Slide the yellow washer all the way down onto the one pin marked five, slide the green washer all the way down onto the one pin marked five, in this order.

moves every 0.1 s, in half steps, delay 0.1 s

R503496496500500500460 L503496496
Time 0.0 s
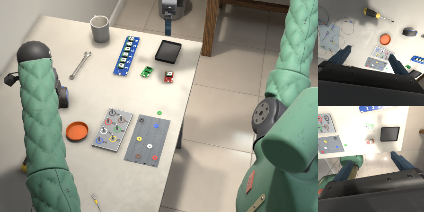C551 R512743540500600500512500599110e637701559 L421742440500600500512500599110e462705321

R499500489500500500460
R495508476501500502460 L501498497
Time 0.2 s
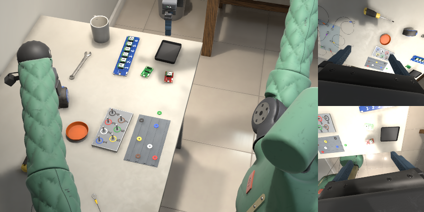C551 R512743540500600500512500599099e637701559 L422742440500600500512500599110e462705321

R487518455501500502460
R480526436501502502460
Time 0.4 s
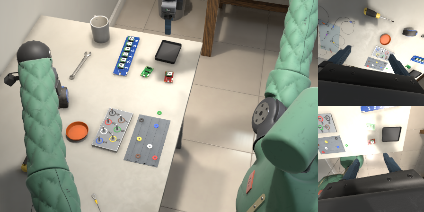C551 R511745536500600500512500599060e636701559 L421742440500600500512500599110e462705321

R473536418500504504477
R470542403501504506500e441478502
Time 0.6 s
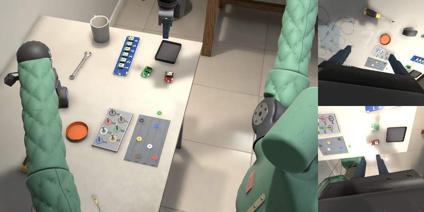C551 R508749529499600501513500599026e633699559 L421742440500600500512500599110e462705321

R468546400501502506500e434468497
R466548396499504507500e427462492
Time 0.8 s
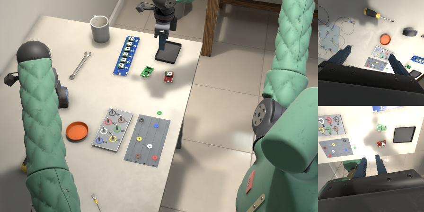C551 R505754518497600501514499599026e628697559 L421742440500600500512500599110e462705321

R466546396499504507500
R466546396500504509500
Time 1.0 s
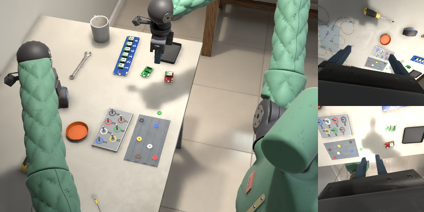C551 R501760507495600502516499599026e621692558 L421742440500600500512500599110e462705321

R465548399500504509500 L504496498
R466550401500504509500
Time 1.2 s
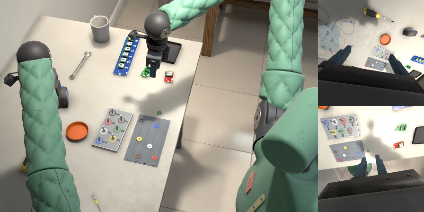C551 R497765496492600503518499598026e612686555 L421742440500600500512500599110e462705321

R468558404500504509500
R469566406499504507500
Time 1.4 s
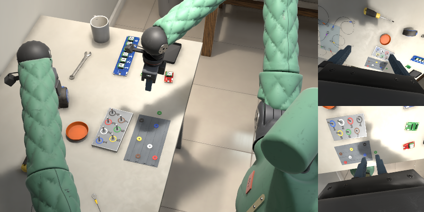C551 R493771485489599503519499598026e602679551 L422742440500600500512500599110e462705321

R472574416499504507500
R474584421499502507500
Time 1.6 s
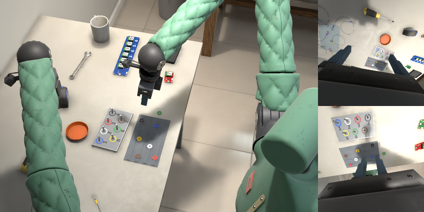C551 R490779475487599504521499598026e591673545 L421742440500600500512500599110e462705321

R479582435498502505500e377496467
R485576447500502504500e385544510
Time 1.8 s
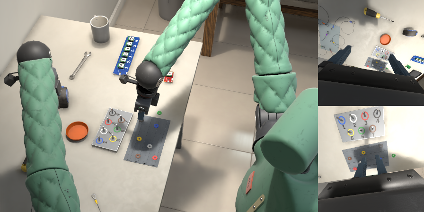C551 R487789467486599504522499598026e578668538 L421742440500600500512500599110e462705321

R489560465e406570535
R494542479e434568537
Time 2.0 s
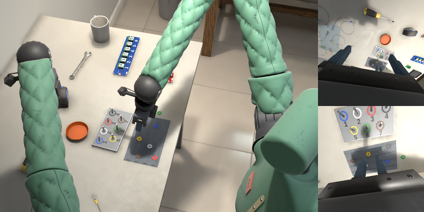C551 R485797462485599505522499597026e566671538 L421742439500600500512500599110e462705321

R498518487e461546526
R500504491e477522512
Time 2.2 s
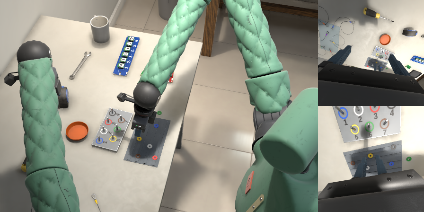C551 R484801461484599504523499597026e559678542 L421742440500600500512500599110e462705321

Re487508504
R501498497
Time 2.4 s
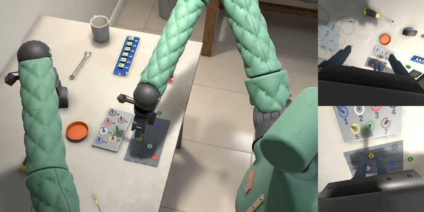C551 R484801460484599504522499597026e558680543 L422742440500600500512500599110e462705321

hold
R500506500e486522512
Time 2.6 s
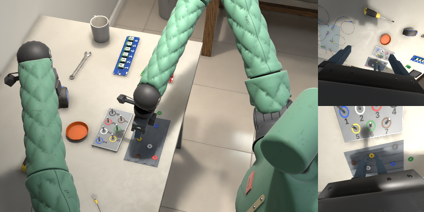C551 R484802460484599504522499597026e557680543 L422742439500600500512500599110e462705321

R500518500e477544525 L502498499
R500530500499500498500e467548523
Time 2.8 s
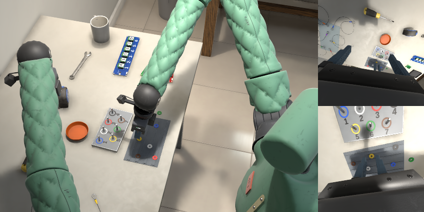C551 R484803460484599504523500597026e557681544 L422742440500600500512500599110e462705321

R499538498
R501536497499500498500
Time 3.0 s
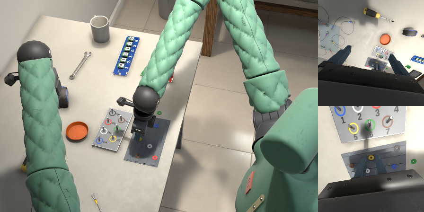C551 R484807461485599504523500597026e555686547 L421742440500600500512500599110e462705321

R503522496
R504508498
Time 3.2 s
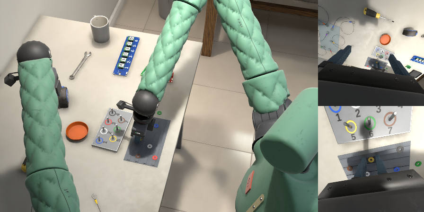C551 R484811460486599503523500597026e551688547 L421742440500600500512500599110e462705321

hold
hold
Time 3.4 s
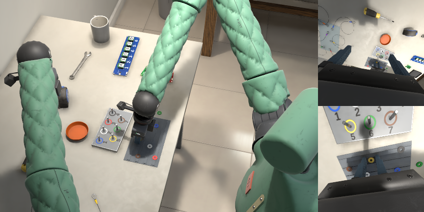C551 R484811460485599504522500597026e551688547 L422742440500600500512500599110e462705321

hold
R502500499500500500493
hold
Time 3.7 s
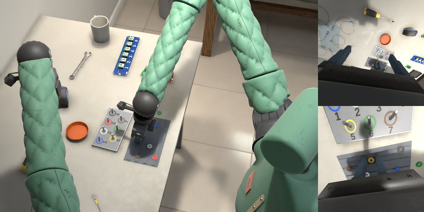C551 R484811460485599504522500597026e551688547 L421742440500600500512500599110e462705321

hold
hold
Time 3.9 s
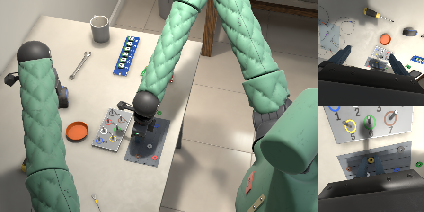C551 R484811461485599504522500597019e551688547 L422742440500600500512500599110e462705321

R501500497500500500497
hold
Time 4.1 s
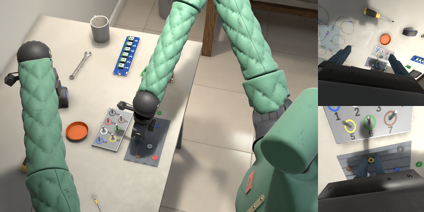C551 R484811461485599504522500597017e551688547 L422742440500600500512500599110e462705321

R501500497500500500497
hold
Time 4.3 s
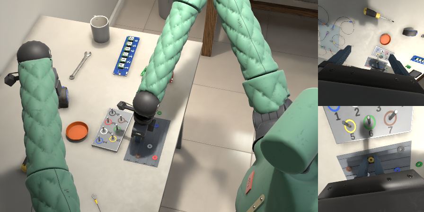C551 R484811461485599504522500597017e551688546 L422742440500600500512500599110e462705321

hold
hold
R501486497
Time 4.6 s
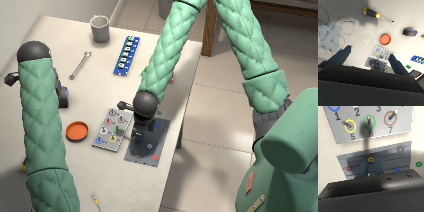C551 R484811461485599504522500597017e551688546 L421742440500600500512500599110e462705321

R501470497499500498491
R494444496498500496491
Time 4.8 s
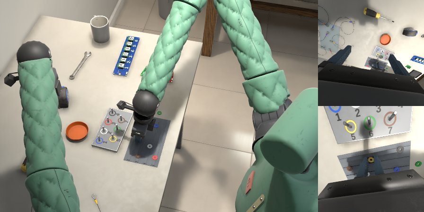C551 R484810460485599504522500597017e551688546 L421742440500600500512500599110e462705321

R480428496498500492492
R442444495496500484500e468498485
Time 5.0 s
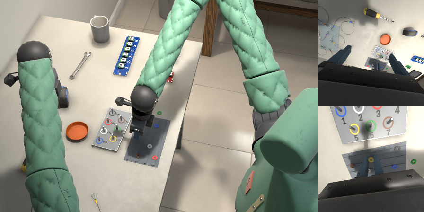C551 R483803460487599503522500597017e554686547 L421742440500600500512500599110e462705321

R407472492496500479500e422514474
R403496492497500486500e413542487
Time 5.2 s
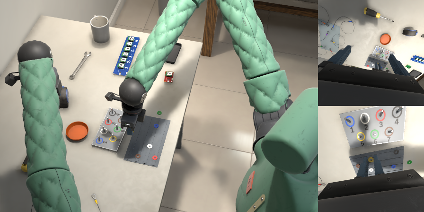C551 R475798460494600501522500597017e553685545 L422742439500600500512500599110e462705321

R420504495499500494500e427548496 L499500498
R457510499499500498500
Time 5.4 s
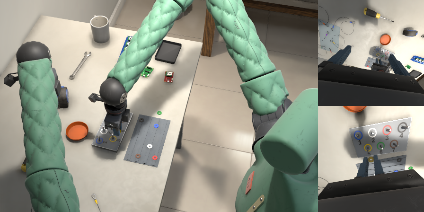C551 R464799459500600501522499597017e544689543 L421743440500600500512500599110e462705321

R486512498 L508492498
R498506496
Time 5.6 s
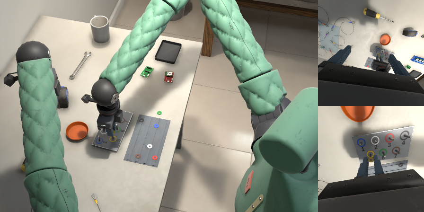C551 R460800460500600500522500597017e540691543 L421742440500600500512500599110e462705321

hold
hold
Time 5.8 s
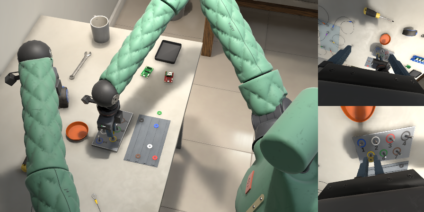C551 R460801459500600500522500597017e539692543 L422742440500600500512500599110e462705321

hold
hold
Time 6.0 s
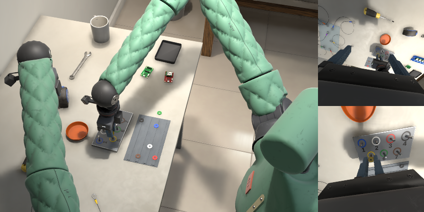C551 R460801459500600500522500597017e539692543 L421742440500600500512500599110e462705321

L504496498
R504494498
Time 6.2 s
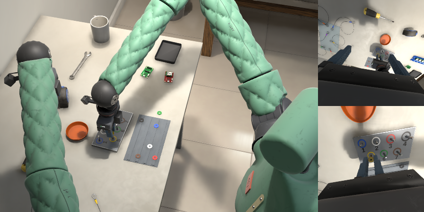C551 R460801459500600500522500597017e538692543 L421742440500600500512500599110e462705321

R505494497
hold
